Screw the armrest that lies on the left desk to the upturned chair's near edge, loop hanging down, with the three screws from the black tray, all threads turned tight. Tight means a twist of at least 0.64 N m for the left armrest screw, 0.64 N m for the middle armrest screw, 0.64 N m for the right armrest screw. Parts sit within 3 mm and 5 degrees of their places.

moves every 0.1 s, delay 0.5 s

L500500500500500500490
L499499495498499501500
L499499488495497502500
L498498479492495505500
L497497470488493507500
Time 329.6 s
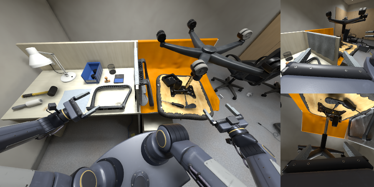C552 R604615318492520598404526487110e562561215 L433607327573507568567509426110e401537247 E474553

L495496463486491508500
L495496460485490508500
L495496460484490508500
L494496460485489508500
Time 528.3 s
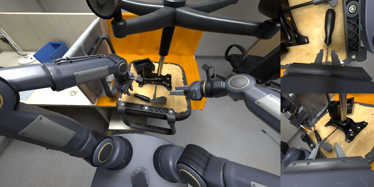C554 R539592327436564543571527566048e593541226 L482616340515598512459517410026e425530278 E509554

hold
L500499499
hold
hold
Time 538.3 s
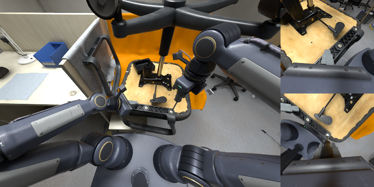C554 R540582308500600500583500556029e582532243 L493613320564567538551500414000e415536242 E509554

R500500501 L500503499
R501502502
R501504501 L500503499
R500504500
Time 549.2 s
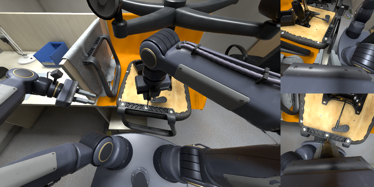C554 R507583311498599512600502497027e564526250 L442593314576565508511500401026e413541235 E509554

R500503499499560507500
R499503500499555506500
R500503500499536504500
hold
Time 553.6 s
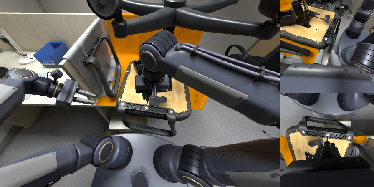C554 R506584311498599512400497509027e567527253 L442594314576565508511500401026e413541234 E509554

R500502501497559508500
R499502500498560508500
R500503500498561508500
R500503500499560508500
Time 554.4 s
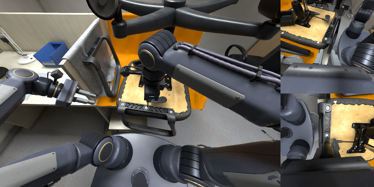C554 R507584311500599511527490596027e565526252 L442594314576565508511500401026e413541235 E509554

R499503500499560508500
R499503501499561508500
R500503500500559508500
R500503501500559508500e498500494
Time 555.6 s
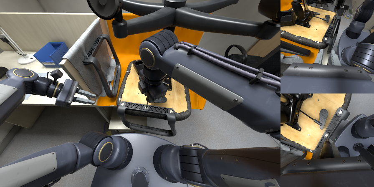C554 R507584310498600509521509403027e561526248 L442593314576565508511500401026e413541235 E509554

hold
hold
hold
R504496501
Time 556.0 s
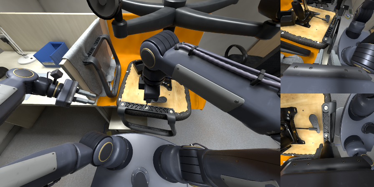C554 R506584310497600510490509401027e561526247 L442593314576565508511500401026e413541235 E509554

R505491501
R504492500
hold
R501499500
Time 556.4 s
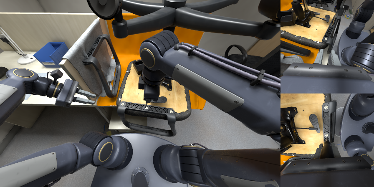C554 R506584311497599510490510401027e561526247 L442593314576565508511500401026e413541235 E509554

hold
hold
hold
hold
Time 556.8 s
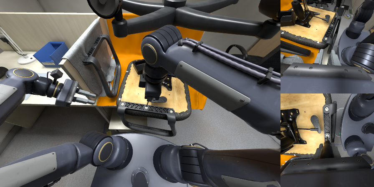C554 R508582311498599511489510401027e562526247 L442593314576565508511500401026e413541234 E509554

R499501499
R498503498
R499504498
R501503499
R501503500
R501504500
hold
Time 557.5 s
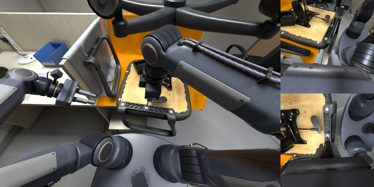C554 R507582311498599511489510401027e561526247 L442593314576565508511500401026e413541234 E509554

hold
hold
R501499500
R501496499
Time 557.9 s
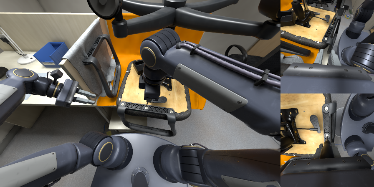C554 R507583311498599511489510401027e562526247 L442593314576565508511500401026e413541235 E509554

hold
hold
hold
R501501499
R501502500
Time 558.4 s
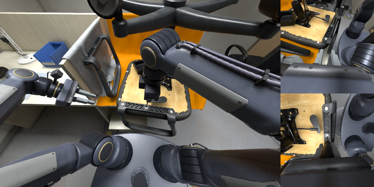C554 R507583310498599511489510401027e562526247 L442593314576565508511500401026e413541234 E509554

R500503500
R500503500
R500504500
hold
R501504500
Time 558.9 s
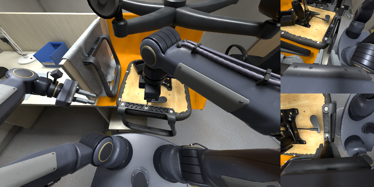C554 R507583310498599511489510401027e562526247 L442593314576565508511500401026e413541234 E509554

hold
hold
hold
R500499500
R500496499
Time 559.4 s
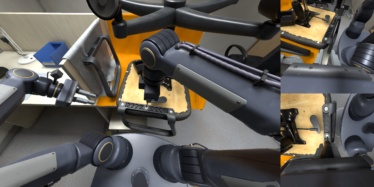C554 R507583310498599511489510401027e562526247 L442594314576565508511500401026e413541235 E509554

R500496499
R499498499
hold
R500501500
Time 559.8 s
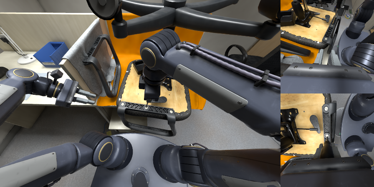C554 R507583310498599511489510401027e562526247 L442594314576565508511500401026e413541235 E509554

R501502500
R501503500
R501503500
R501503500
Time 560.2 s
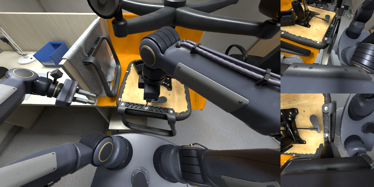C554 R506582310498599510489510401027e561526247 L442593314576565508511500401026e413541234 E509554

R500502500500500499500
hold
hold
hold
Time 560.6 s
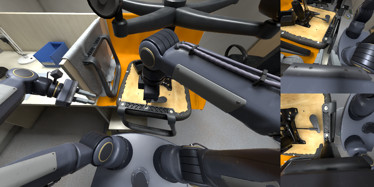C554 R506584310498599510489510401027e561526247 L442593314576565508511500401026e413541234 E509554

R501496499
R502493499
R503494499
R504498500
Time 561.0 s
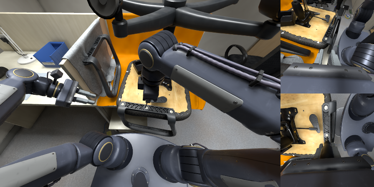C554 R506584310498599510489510401027e561526247 L442593314576565508511500401026e413541234 E509554

R504500500
R502501500
R501502500
R500503500
R501503500
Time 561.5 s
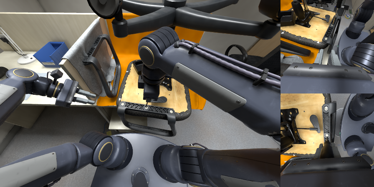C554 R507582310499599510489510401027e561526247 L442593314576565508511500401026e413541234 E509554

R501504500
hold
hold
hold
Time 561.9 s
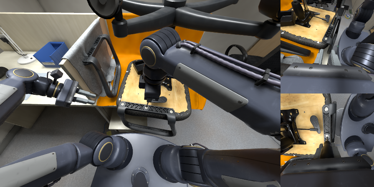C554 R507583310499599510489510401027e562526247 L442593314576565508511500401026e413541234 E509554

R500500500
R500496500
R501496500500500501500
R500498500
hold
R499501500
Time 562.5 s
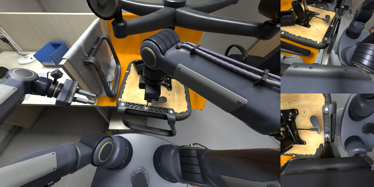C554 R507583310499599510489510401027e562526247 L442594314576565508511500401026e413541235 E509554

R500502500
R501503499
R501503499
R501504500
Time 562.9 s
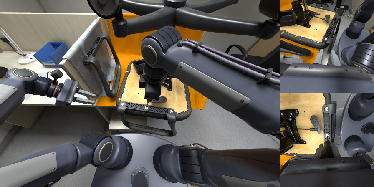C554 R507582311498599510489510401027e562526247 L442593314576565508511500401026e413541234 E509554

hold
hold
hold
R502497499
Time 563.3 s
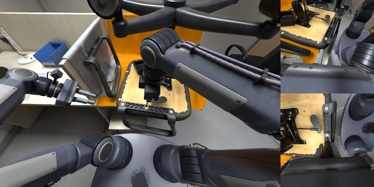C554 R507583311498599511489510401027e562526247 L442593314576565508511500401026e413541234 E509554

R502494498
R501495497500500498500
R499498497500500498500
R499500498
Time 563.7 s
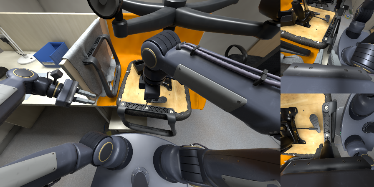C554 R507584311497599511489510401027e562526247 L442593314576565508511500401026e413541234 E509554

R500501499
R501502500
R501503500
R501503500
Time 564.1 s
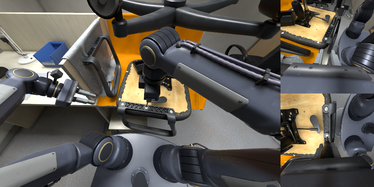C554 R507582310499599510489510401027e561526247 L442593314576565508511500401026e413541234 E509554

R501504500
hold
hold
hold
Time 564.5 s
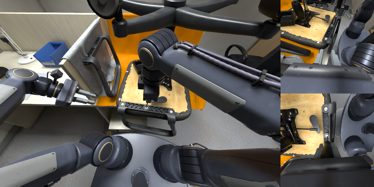C554 R507583310499599510489510401027e561526247 L442593314576565508511500401026e413541234 E509554

R501497500
R501493500
R500494500501500500500
R500498501501500501500
hold
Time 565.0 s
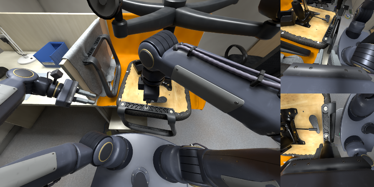C554 R507584310499600510489510401027e561526247 L442593314576565508511500401026e413541235 E509554

R501501500
R501502500
R501503500
R500504500
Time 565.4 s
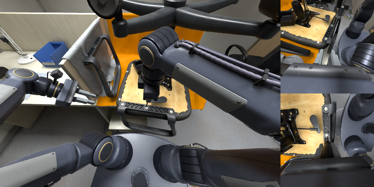C554 R506582310499599511489511401027e562526247 L442593314576565508511500401026e413541234 E509554

R500503500
R501502500
hold
hold
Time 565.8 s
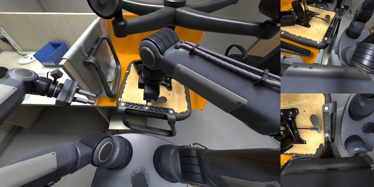C554 R507583310498599511489511401027e562526247 L442593314576565508511500401026e413541234 E509554

hold
R502496499
R502493499
R503494498
R505498498
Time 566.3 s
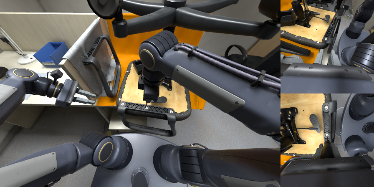C554 R506584311498599511489511401027e562526247 L442593314576565508511500401026e413541234 E509554

hold
R502501500
R501502500
R501503500
R500503500e494499498
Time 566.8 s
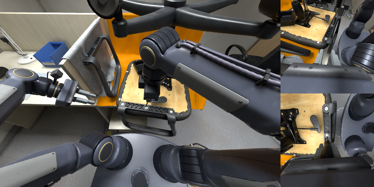C554 R507582310498599511489511401027e563526247 L442593314576565508511500401026e413541234 E509554

R500504500e494499498
Re497500500
R500504500500500500500
hold
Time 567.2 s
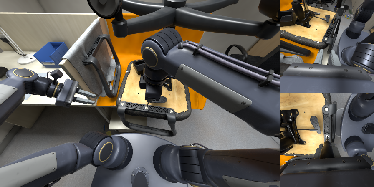C554 R508583310498599511489511401027e563526247 L442593314576565508511500401026e413541234 E509554

hold
hold
R500498500
R500493500
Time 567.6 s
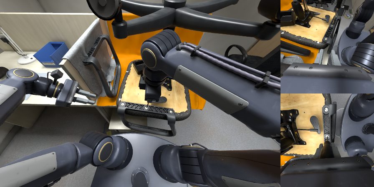C554 R508583310499599511489511401027e562526247 L442594314576565508511500401026e413541235 E509554

R500492501
R499495502
hold
hold
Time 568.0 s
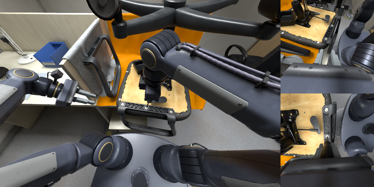C554 R508583310499599511489511401027e562526246 L442594314576565508511500401026e413541235 E509554

R501499500
hold
hold
hold
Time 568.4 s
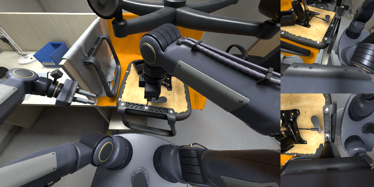C554 R507581311499599511489511401027e561526247 L442594314576565508511500401026e413541234 E509554

hold
R501502499
R501504498
R501505499
R501504500
R501503500
R501503500
hold
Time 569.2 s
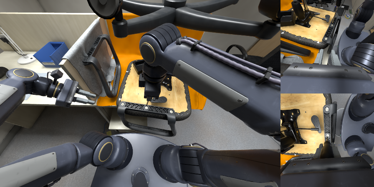C554 R507582311499599511489511401027e561526247 L442594314576565508511500401026e413541234 E509554

hold
hold
R500499500
R500498500500496500500
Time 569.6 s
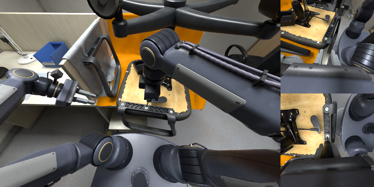C554 R507584311499599511489511401027e561526247 L442594314576565508511500401026e413541234 E509554

R500498500501476498500
R500498501501454496500
R500499502500444495500
R499499501500442494500
R499500499501440494500
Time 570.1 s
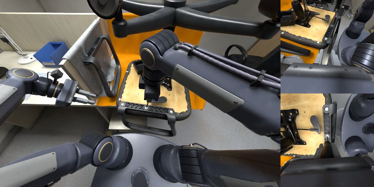C554 R507584311499599511492510401027e561526247 L442594314576565508511500401026e413541234 E509554

R500500499501442495500
R500499500500442495500
R499499499500441494500
R498500498501442493500
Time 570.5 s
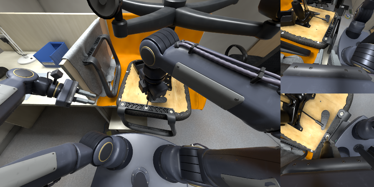C554 R507583312499599511564509424027e562526249 L442594314576565508511500401026e413541234 E509554

R498500497501442493500e499500501
R500500498500441494500
R500500498500441494500
R501500498500442494500
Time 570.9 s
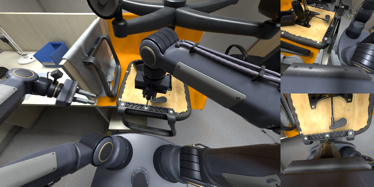C554 R506583312498599511600502501027e563526250 L442594314576565508511500401026e413541234 E509554

R500500498500441493500
R501500497501442493500
R501499497501441493500
R503499498500442494500
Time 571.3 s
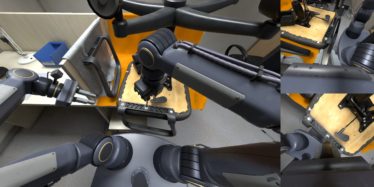C554 R506583311498599511563493578027e564526251 L442594314576565508511500401026e413541234 E509554

R503500499500441494500e501500499
R503500498501441494500
R502499498502441493500
R502499500501441493500
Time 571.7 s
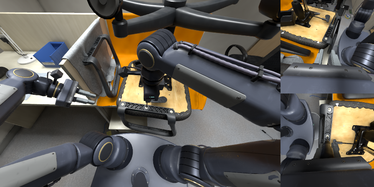C554 R506583310499599511479489597027e565526252 L442594314576565508511500401026e413541234 E509554

R503500500501445494500
R501502500501466496500
R501504501500491499500
R500503500500522502500
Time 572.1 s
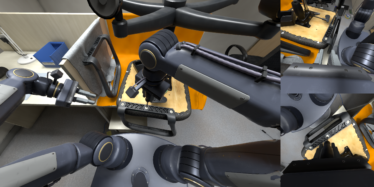C554 R506583310498599511411494545027e567527252 L442594314576565508511500401026e413541234 E509554

R500502500500547505500
R499502500500557505500
R500502501499560506500
R500502501499560506500
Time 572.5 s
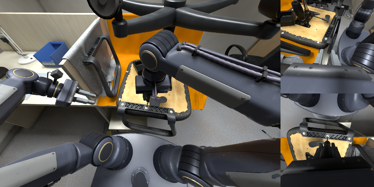C554 R507584310499599510400499496027e567527253 L442594314576565508511500401026e413541235 E509554

R501502501499560506500e494499497
R500502501499560505500
R500502501499560505500
R501502501499561506500
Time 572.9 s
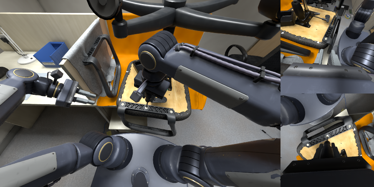C554 R506584310498599511425492566027e567527253 L442594314576565508511500401026e413541235 E509554

R501502501499560506500
R502502502498560506500
R502502502498559506500
R502502500499560506500e496499495
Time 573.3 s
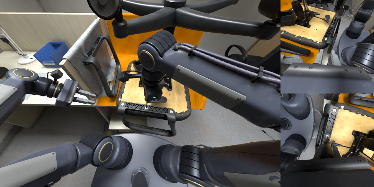C554 R506584311499599511505489599027e565526252 L442594314576565508511500401026e413541235 E509554

R502502500499560506500
R503503499499559507500
R503503499499560507500
R502502499499559507500
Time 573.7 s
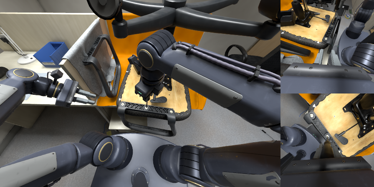C554 R506584312499599511581495559027e563526252 L442594314576565508511500401026e413541234 E509554

R502502500498559507500
R502503500498560507500e495500495
R502503498499561507500
R500502497500559506500
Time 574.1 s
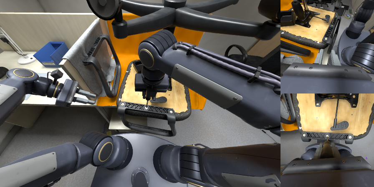C554 R507584312499599511597504475027e563526250 L442594314576565508511500401026e413541235 E509554

R500502499499556506500
R500502500499535504500
hold
R500503499501503501500
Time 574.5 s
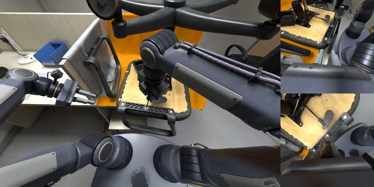C554 R507584311499599511542510410027e561526248 L442593314576565508511500401026e413541235 E509554

hold
hold
R500499500
R500497500500496500500
